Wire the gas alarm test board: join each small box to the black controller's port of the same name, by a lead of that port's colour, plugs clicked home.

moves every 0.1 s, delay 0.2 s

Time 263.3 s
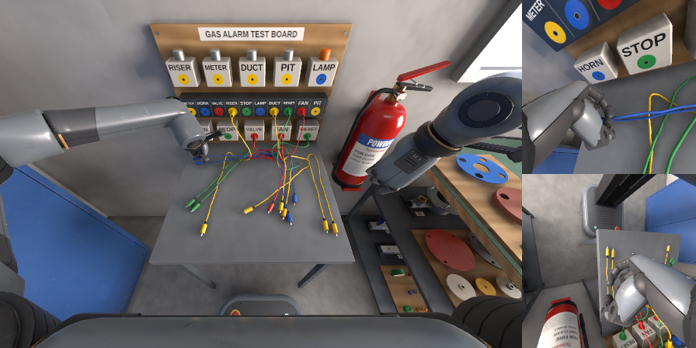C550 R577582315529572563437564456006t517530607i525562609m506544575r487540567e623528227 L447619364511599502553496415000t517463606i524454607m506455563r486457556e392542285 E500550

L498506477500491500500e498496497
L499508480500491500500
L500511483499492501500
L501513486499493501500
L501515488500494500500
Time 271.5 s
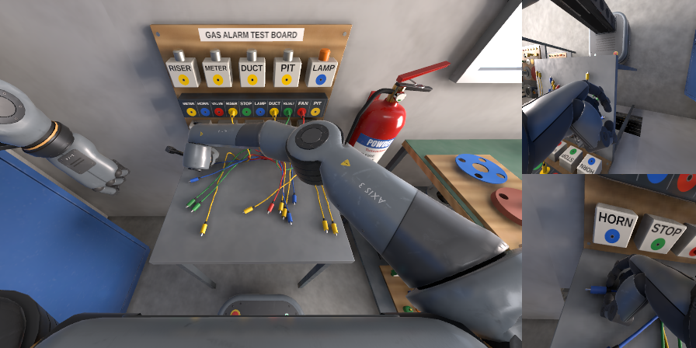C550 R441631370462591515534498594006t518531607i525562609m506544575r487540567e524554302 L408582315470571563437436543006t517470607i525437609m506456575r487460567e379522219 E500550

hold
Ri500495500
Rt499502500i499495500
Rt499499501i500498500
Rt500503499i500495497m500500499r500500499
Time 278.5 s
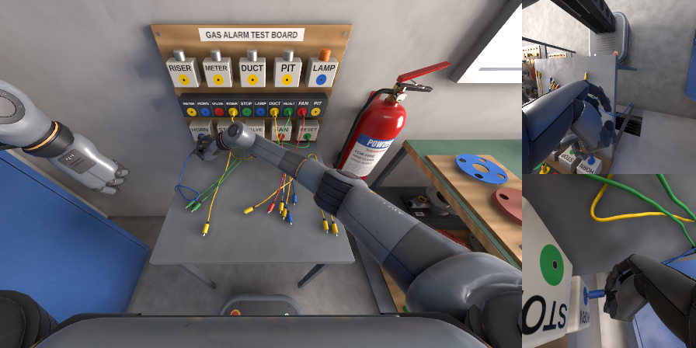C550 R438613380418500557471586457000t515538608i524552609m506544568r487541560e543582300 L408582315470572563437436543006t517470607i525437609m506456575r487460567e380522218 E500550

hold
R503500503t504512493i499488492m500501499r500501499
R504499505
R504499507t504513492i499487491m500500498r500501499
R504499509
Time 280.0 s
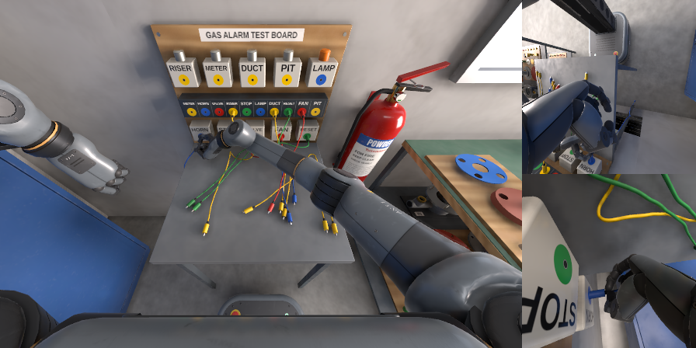C550 R439612382418500557471585457000t515539607i524552609m506545564r487542558e542581300 L408582315470572563437436543006t517470607i525437609m506456575r487460567e380522218 E500550

hold
hold
R502499500
hold
hold
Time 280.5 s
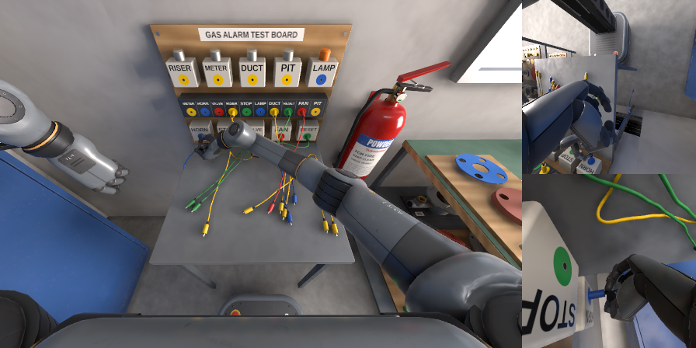C550 R439613381418500557471586457000t515539608i524552609m506545564r487542558e543581300 L408582315470572563437436543006t517470607i525437609m506456575r487460567e380522218 E500550

hold
hold
hold
hold
hold
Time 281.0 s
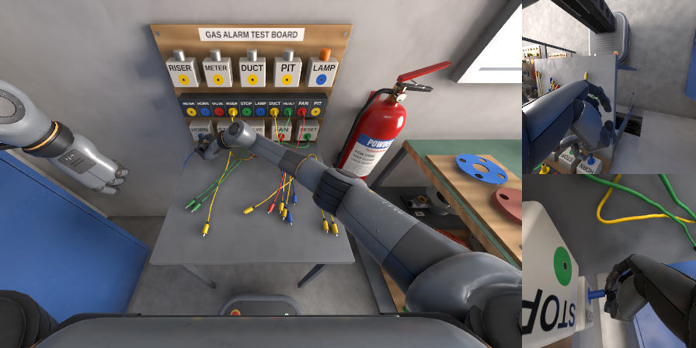C550 R439613381418500557471586457000t515539608i524552609m506545564r487542558e543581300 L408582315470572563437436543006t517470607i525437609m506456575r487460567e380522218 E500550

hold
hold
hold
hold
hold
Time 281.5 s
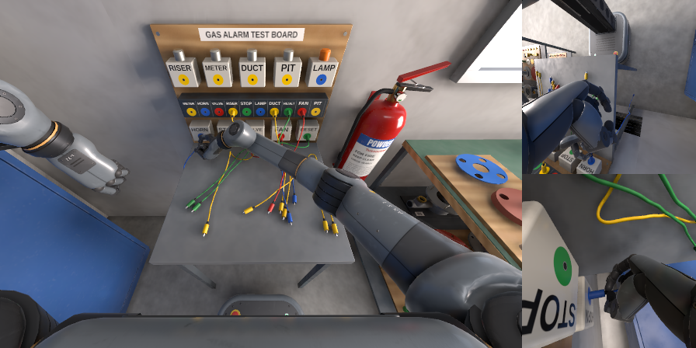C550 R439613381418500557471586457000t515539608i524552609m506545564r487542558e543581300 L408582315470572563437436543006t517470607i525437609m506456575r487460567e380522218 E500550

hold
hold
hold
hold
hold
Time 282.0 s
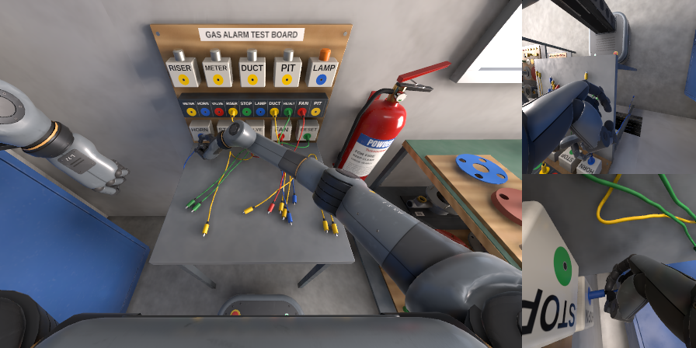C550 R439613381418500557471586457000t515539608i524552609m506545564r487542558e543581300 L408582315470572563437436543006t517470607i525437609m506456575r487460567e380522218 E500550

hold
hold
hold
hold
hold
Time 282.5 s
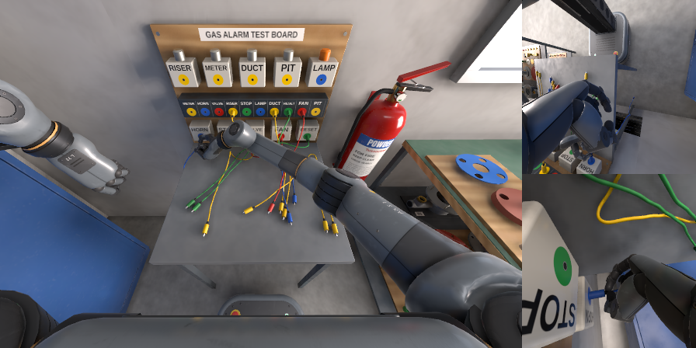C550 R439613381418500557471586457000t515539608i524552609m506545564r487542558e543581300 L408582315470572563437436543006t517470607i525437609m506456575r487460567e380522218 E500550

hold
hold
hold
hold
hold
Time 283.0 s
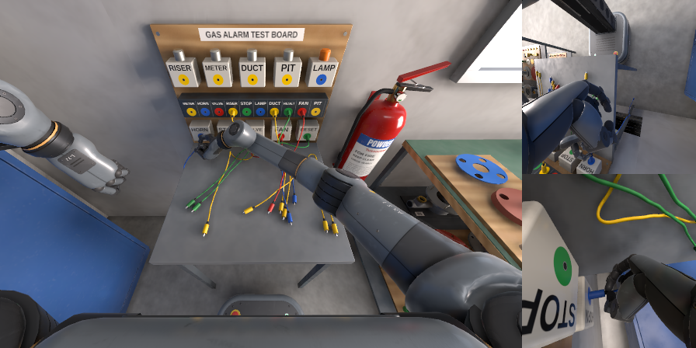C550 R439613381418500557471586457000t515539608i524552609m506545564r487542558e543581300 L408582315470572563437436543006t517470607i525437609m506456575r487460567e380522218 E500550

hold
hold
hold
hold
hold
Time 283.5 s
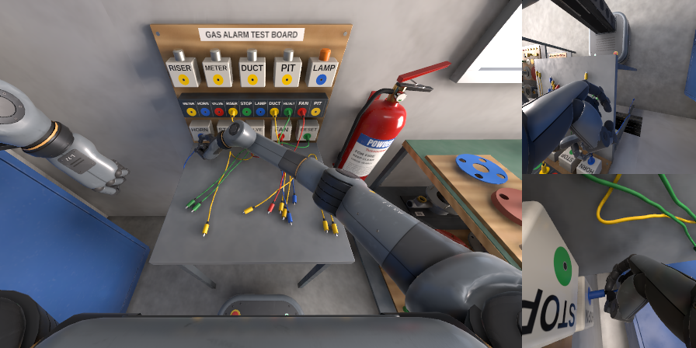C550 R439613381418500557471586457000t515539608i524552609m506545564r487542558e543581300 L408582315470572563437436543006t517470607i525437609m506456575r487460567e380522218 E500550

hold
hold
hold
hold
hold
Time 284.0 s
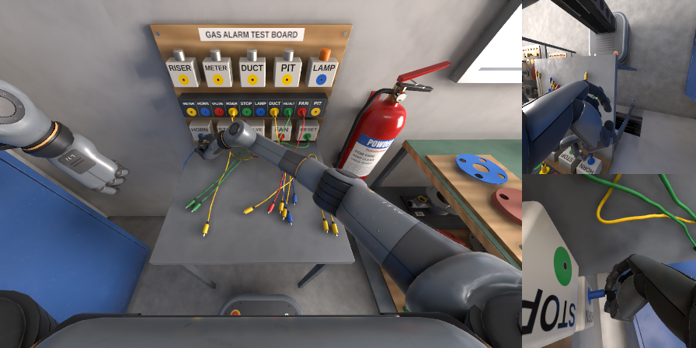C550 R439613381418500557471586457000t515539608i524552609m506545564r487542558e543581300 L408582315470572563437436543006t517470607i525437609m506456575r487460567e380522218 E500550

hold
hold
hold
hold
hold
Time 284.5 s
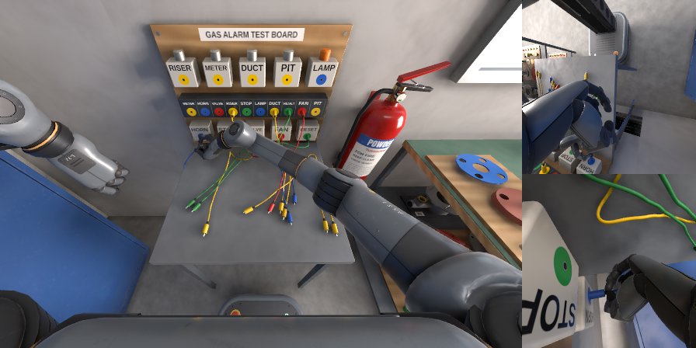C550 R439613381418500557471586457000t515539608i524552609m506545564r487542558e543581300 L408582315470572563437436543006t517470607i525437609m506456575r487460567e380522218 E500550

hold
hold
hold
hold
hold
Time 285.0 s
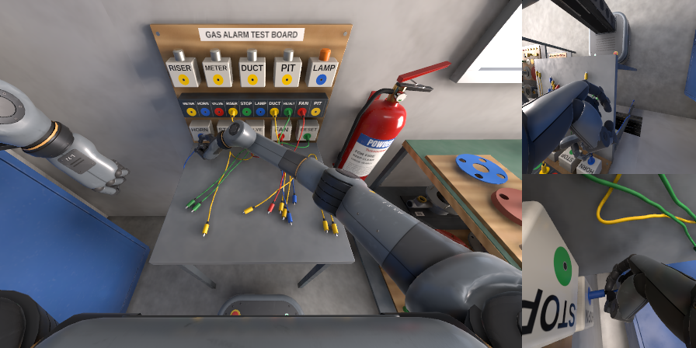C550 R439613381418500557471586457000t515539608i524552609m506545564r487542558e543581300 L408582315470572563437436543006t517470607i525437609m506456575r487460567e380522218 E500550

hold
hold
hold
hold
hold
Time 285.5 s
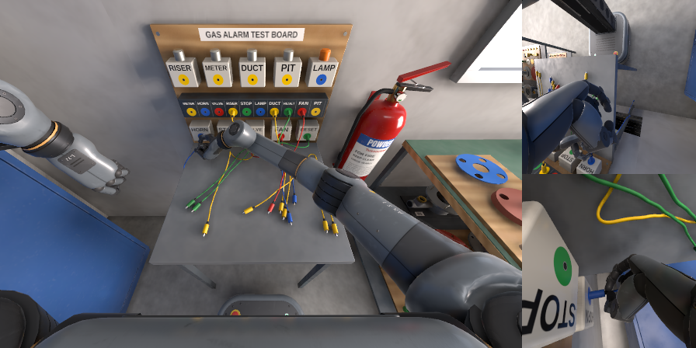C550 R439613381418500557471586457000t515539608i524552609m506545564r487542558e543581300 L408582315470572563437436543006t517470607i525437609m506456575r487460567e380522218 E500550

hold
Ri499485490m500500499r500500499
Rt504510494i499490493m500499502r500500501
R502499500t503499499i500502498m500499507r500499505
Rt503492500i501509499m500500508r500500507
Rt503491500i501511500m500500506r500498507
Rt502491500i501510501m500500505r500499505
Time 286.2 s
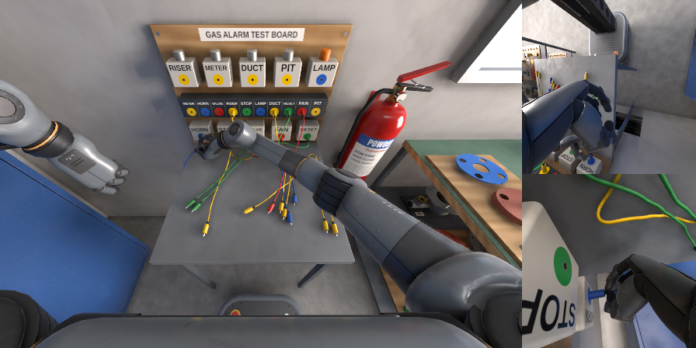C550 R439612381418500557471586458000t515538607i525553609m506544568r487542560e543581300 L408582315470572563437436543006t517470607i525437609m506456575r487460567e380522218 E500550

Rt500496500i500504500
Rt500499500
Ri500499500
hold
R501500499
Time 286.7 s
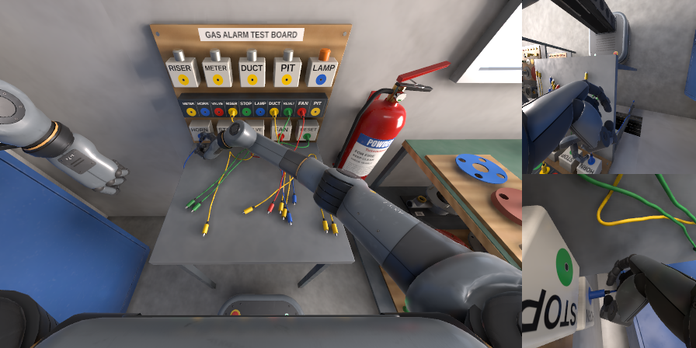C550 R440612382418500557471586458008t518529607i525563608m506544575r487541566e543581300 L408582315470572563437436543006t517470607i525437609m506456575r487460567e380522218 E500550

R503500497
R507500494
R510499487
R512499479
R509498468
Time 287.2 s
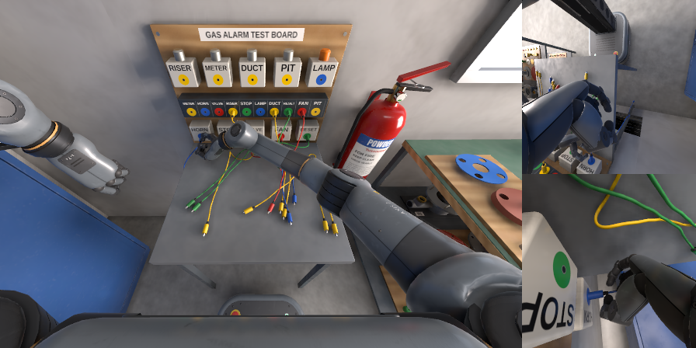C550 R442612380418500558470586458007t518530607i525563609m506544575r487541566e549582300 L408582315470572563437436543006t517470607i525437609m506456575r487460567e380522218 E500550

R503496459501499500500
R501495455504496498500e529497499
R501495456509493495500e524493500
R501496467517487492500e516490502
R501496479524482489500e510488504
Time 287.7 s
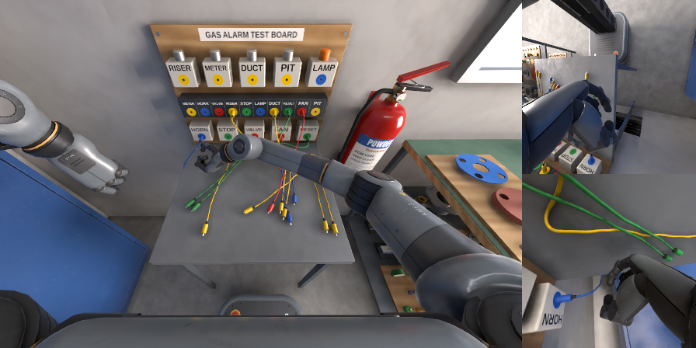C550 R444611359416499555474588461007t518530607i525563609m506544575r487541566e566581300 L408582315470572563437436543006t517470607i525437609m506456575r487460567e380522218 E500550

R502497486527480487500
R502497488528479487500
R501497487527478487500
R501496488527479487500
R502497489527479487500
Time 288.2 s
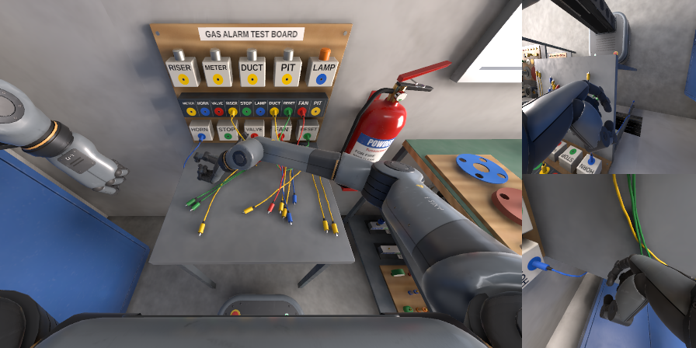C550 R445609347402501522502600502007t518530607i525563609m506544575r487541566e570575302 L408582315470572563437436543006t517470607i525437609m506456575r487460567e380522218 E500550

R502496488527478487500
R502496488527478487500
R501496488526478487500
R501497489526478487500
R502498488526478487500
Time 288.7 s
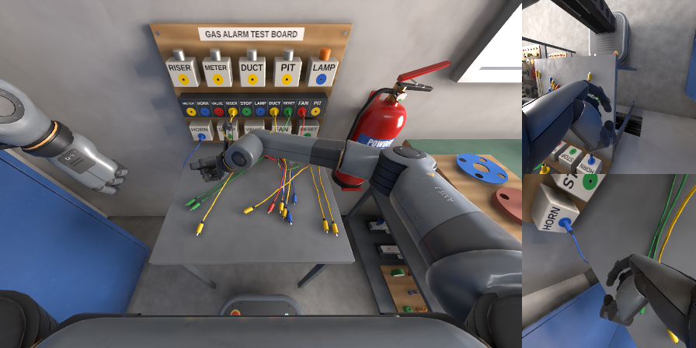C550 R446608340404524487513583554007t518530607i525563609m506544575r487541566e571566304 L408582315470572563437436543006t517470607i525437609m506456575r487460567e379522218 E500550

R502499487526478487500
R503501487526478486500
R503503488526477486500
R503505488526477487500
R503507489526478487500
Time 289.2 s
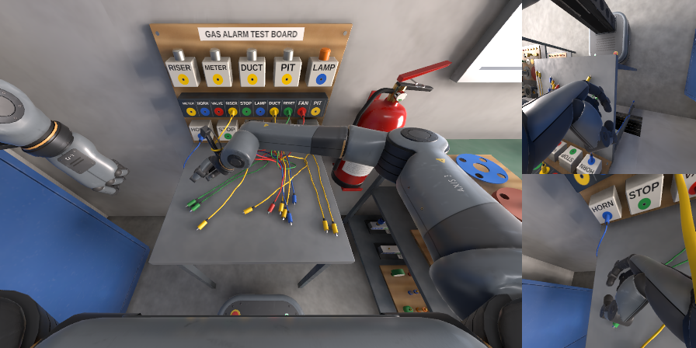C550 R448609333425558468497545589007t518530607i525563609m506544575r487541566e569556306 L408582315470572563437436543006t517470607i525437609m506456575r487460567e379522218 E500550

R503509489526477486500
R502511491524478487500
R502512493522479488500
R501513494519481489500
R501513496516485491500
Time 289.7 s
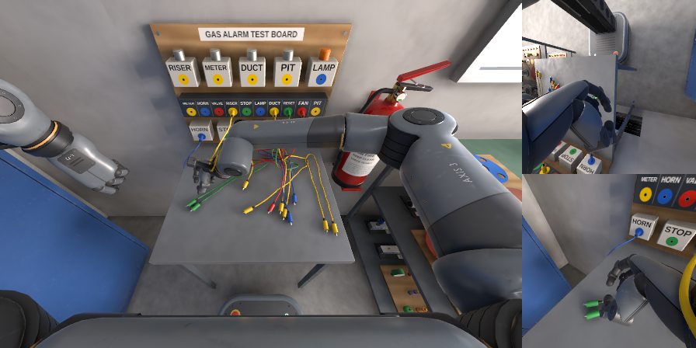C550 R450615328456587475462507592007t518530607i525563609m506544575r487541566e565548308 L408582315470572563437436543006t517470607i525437609m506456575r487460567e380522218 E500550

R501516497511490494500
R500517497506494497500
R501512499
hold
R500500500
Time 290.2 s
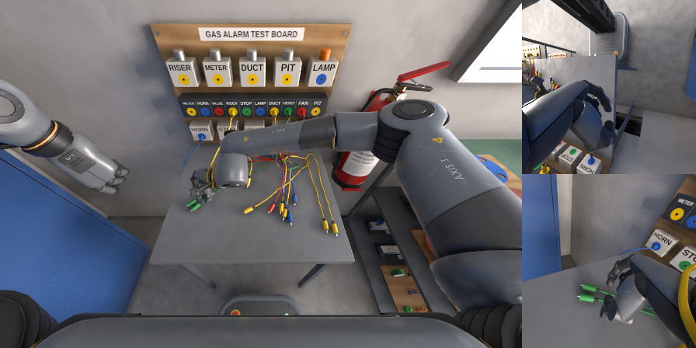C550 R451623326472595487442494582007t518530607i525563609m506544575r487541566e562548308 L408582315470572563437436543006t517470607i525437609m506456575r487460567e380522218 E500550

hold
hold
hold
R497507493500505500500
R494513488500510500500
R494513490501508500500
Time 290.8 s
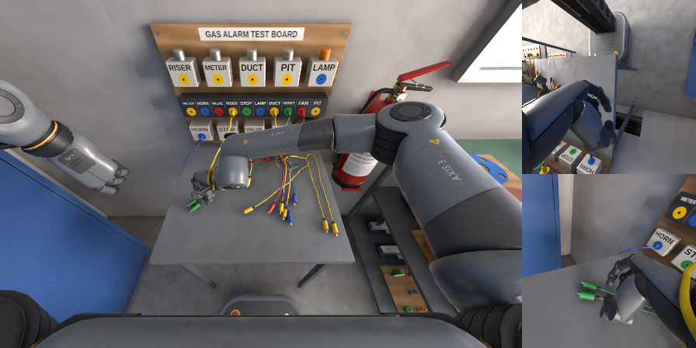C550 R451625325471595488445494583007t518530607i525563609m506544575r487541566e561549308 L408582315470572563437436543006t517470607i525437609m506456575r487460567e379522218 E500550

R497511495
R499511497
R500509498
R500506499
hold
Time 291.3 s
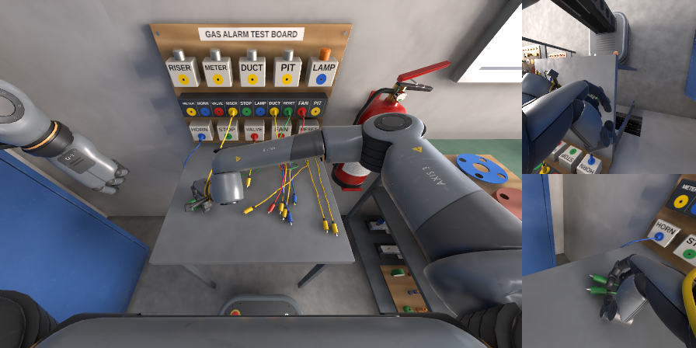C550 R449631323470595490451494587007t518530607i525562608m506544575r487541566e558554308 L408581315470572563437436543006t517470607i525437609m506456575r487460567e379522218 E500550

Ri500501501
Rt499501501
Ri500501502
hold
hold
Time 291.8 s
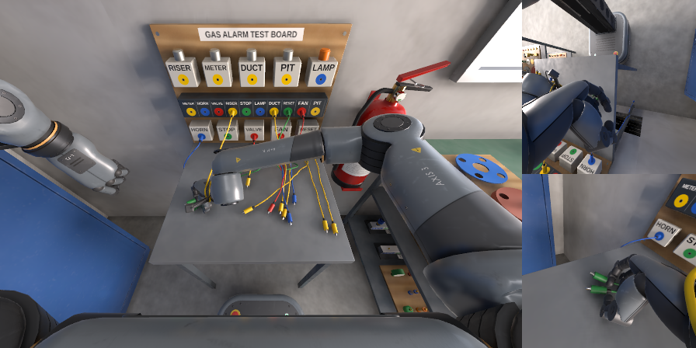C550 R449631323470595490451494587006t518530607i525562608m506544575r487541566e558554308 L408581315470572563437435543006t517470607i525437609m506456575r487460567e379522218 E500550

R499505499
R499506499t500502500i500498501
Rt500504500i500496500
Ri500495500
Ri500496500
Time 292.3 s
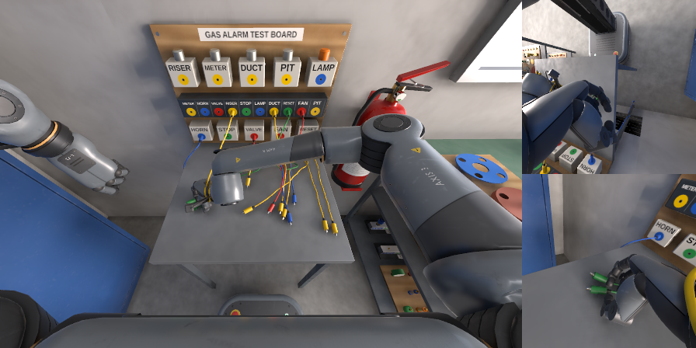C550 R449631323470595491451493587003t518532607i525560609m506544575r487541566e558554308 L408581315470571563437435543006t517470607i525437609m506456575r487460567e379522218 E500550

Rt499502501i499496501
Rt499502501i499496501
Rt499502501i499496501
Rt500503501i500501500
Rt501504498i500495496m500500499r500500499
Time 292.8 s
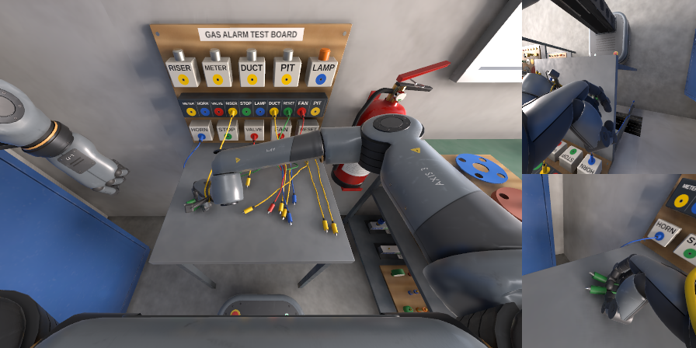C550 R449631323470595490451493587000t518535607i525554610m506544575r487541566e558554308 L408581315470571563437435543006t517470607i525437609m506456575r487460567e379522218 E500550

Rt501509495i499490493m500500497r500500497
R500505499t502512493i499485490
R500500498t502512494m500500497r500500497
R500495497t502512494i499487492m500500497r500500497
R499486498t503511495i499489493m500500497
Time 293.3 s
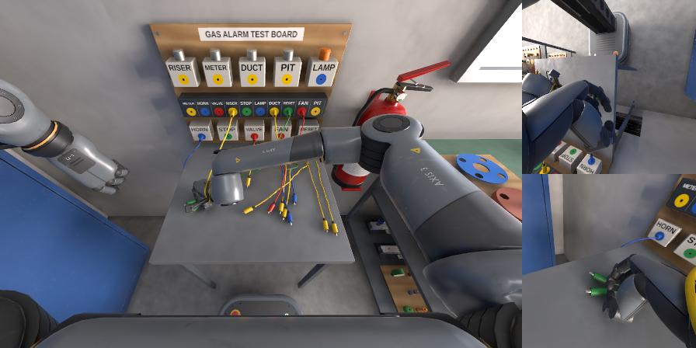C550 R449631323470595490451494587000t517538606i524552607m506544572r487541563e558554308 L408581315470572563437436543006t517470607i525437609m506456575r487460567e379522218 E500550

R499478498t503510496i499490494m500500497r500500497
R499475498t502506497i499493496m500500497r500500497
R499477499t502503499i500496498m500500497
R499486500t502502500i500497499r500501498
R500496499r500501500
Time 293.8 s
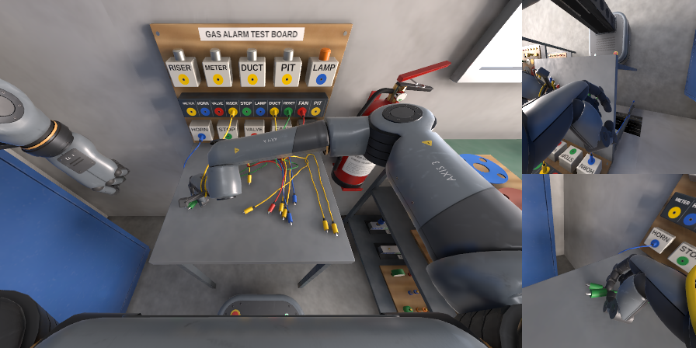C550 R449620322471595491451493587000t516538606i524552608m506544567r487541559e559548308 L408581315470572563437436543006t517470607i525437609m506456575r487460567e380522218 E500550

Rm500500501r500501501
hold
hold
hold
R500499501500501500500
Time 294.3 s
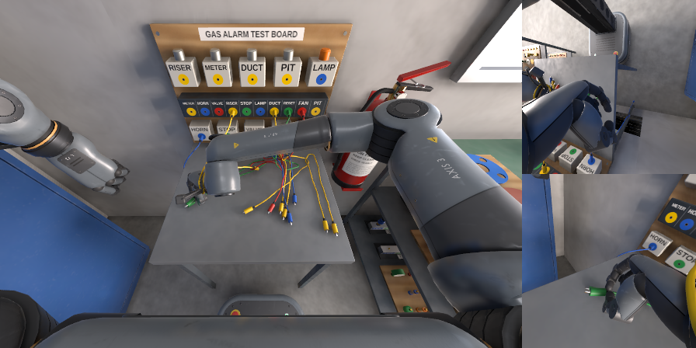C550 R449619322471595490451494587000t517537607i524552609m506544567r487542559e559547308 L408581315470572563437436543006t517470607i525437609m506456575r487460567e380522218 E500550

R502492505496507502500
R505486511490515504500
R508487516485522505500i500496498m500500501r500499501
R509492520483526507500
R509495522482529508500
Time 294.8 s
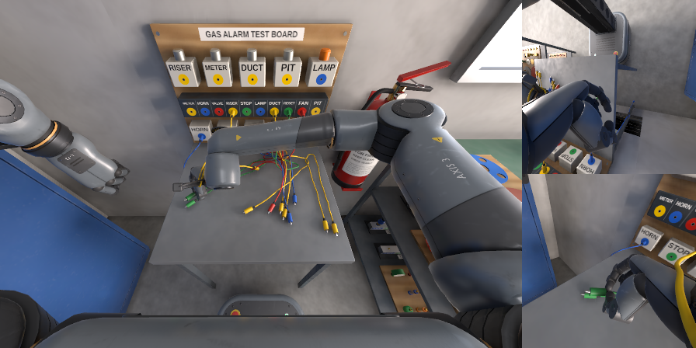C550 R450615326463592484470504595000t517537607i524552609m506544567r487542560e562547308 L408581315470572563437436543006t517470607i525437609m506456575r487460567e380522218 E500550

R510497522481531508500m500500501r500500501
R510499520482531508500
R509500519482531509500m500500502r500500502
R508500519482531509500
R508501519482532509500
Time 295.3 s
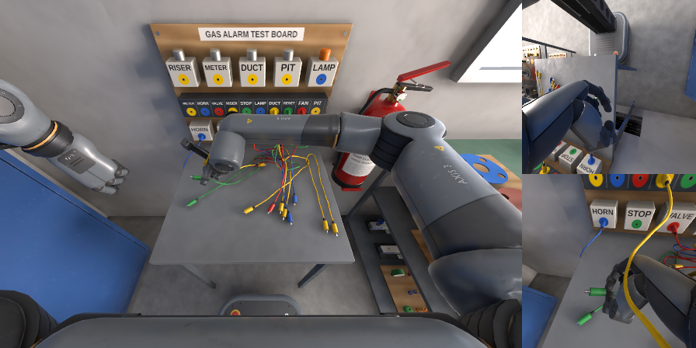C550 R455613337439577483522538590000t517537607i524552609m506544569r487541561e565553307 L408581315470572563437436543006t517470607i525437609m506456575r487460567e380522218 E500550

R507501518483532509500
R507502517483532508500
R506502517483532508500
R506502517484532509500
R506502518484532509500
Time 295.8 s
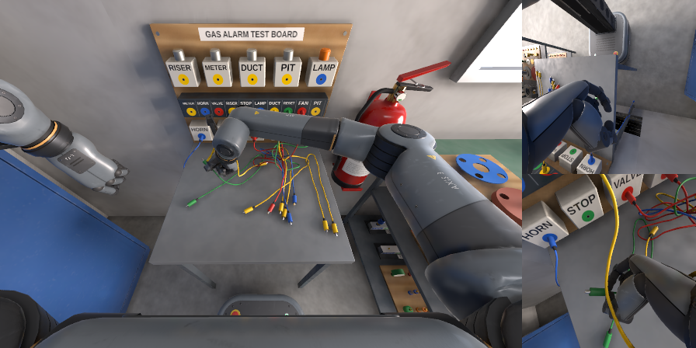C550 R458613348422562503557568546000t517537607i524552609m506544570r487541562e564559307 L408581315470572563437436543006t517470607i525437609m506456575r487460567e380522218 E500550

R505502518483532508500
R504502519483532508500
R504502520484532508500
R504502520485530508500
R503502521486527507500
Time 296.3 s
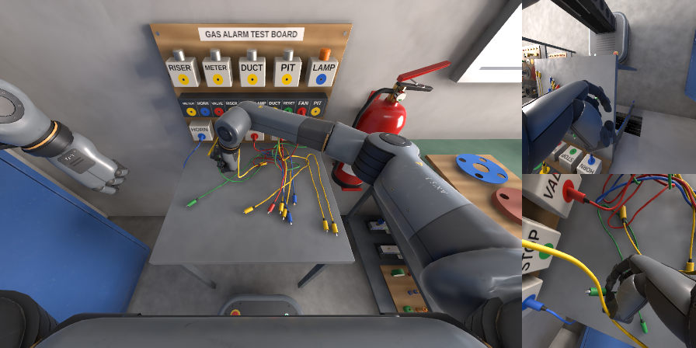C550 R461614359424555534554583485000t517537607i524552609m506544570r487541562e559563307 L408582315470572563437436543006t517470607i525437609m506456575r487460567e380522218 E500550

R503503523489521505500
R502502524493513503500
R501502524497507502500
R501502521
R501501513
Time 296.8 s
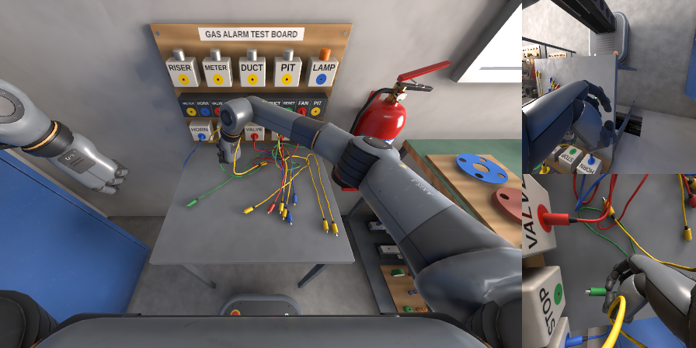C550 R463615373433557548536581454000t517537608i524552609m506544570r487541562e551565306 L408582315470572563437436543006t517470607i525437609m506456575r487460567e380522218 E500550

R501500504
Rm500500499r500500499
hold
hold
R499499505501499499500
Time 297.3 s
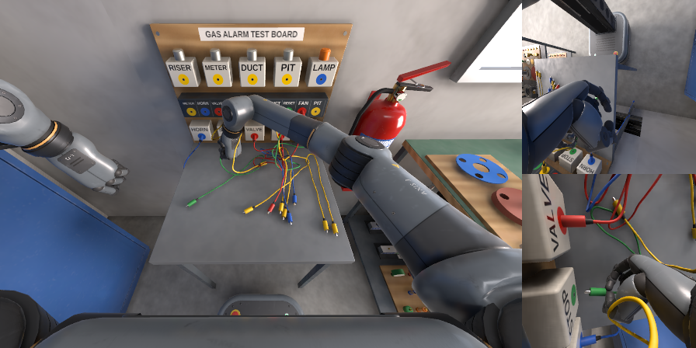C550 R463616376433556549536582455000t517537608i524552609m506544569r487541562e549564306 L408582315470572563437436543006t517470607i525437609m506456575r487460567e380522218 E500550

R498499509502498499500
R498499509
R500500507
R501499505
R501499503
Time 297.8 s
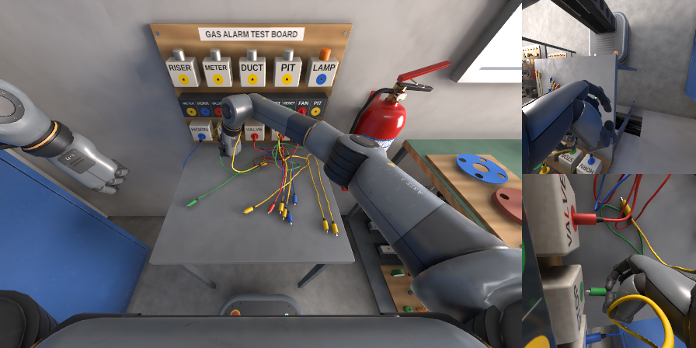C550 R462616379433556549537582457000t517537607i524552609m506544569r487541562e545563306 L408582315470572563437436543006t517470607i525437609m506456575r487460567e380522218 E500550

R502498502501501499500
R504497501502503499500
R505497501503503500500t501504498m500500499
R506497501504503500500
R507496501504503499500m500500501
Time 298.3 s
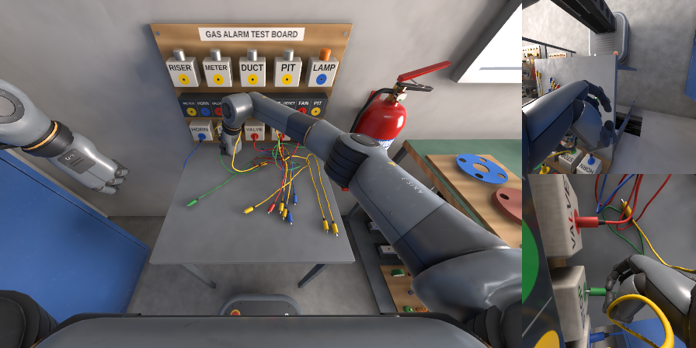C550 R463615380435555552537583458000t517537608i524552609m506544569r487541562e547563307 L408582315470572563437436543006t517470607i525437609m506456575r487460567e380522218 E500550

R507495501503503499500
R504497501502502500500t502505498i500495498r500500501
R502499501i500495497
Rt502506497i499494497
Rt502507497m500500499r500500499
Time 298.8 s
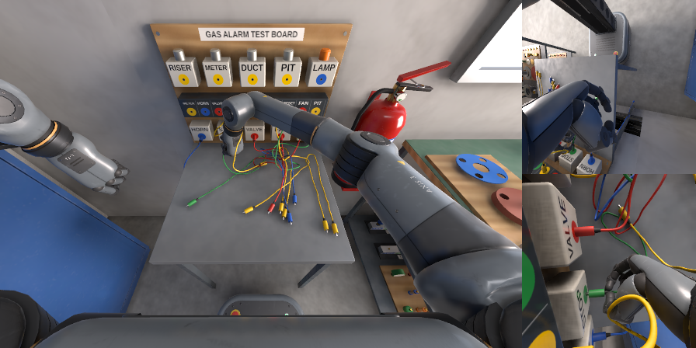C550 R465613380437553557536585461000t516537608i524552609m506544570r487541562e551562307 L408582315470572563437436543006t517470607i525437609m506456575r487460567e380522218 E500550

R501499502i499493496
R502499503t502508496i499492495
R503498505
R503498508t503509495i499491494m500500499r500500499
R502498509
